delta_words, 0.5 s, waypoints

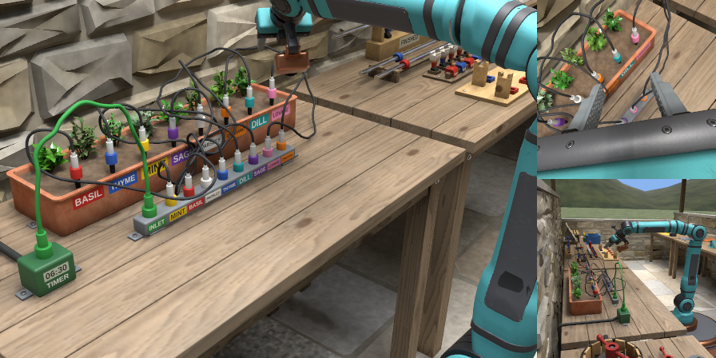R 22 419 1456, -13 69 71, 98 0 18, 60. Camera 1527, 0 46 89, 100 -1 0

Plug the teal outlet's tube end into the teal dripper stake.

R right 54 up 67 near 49 tipaway 0
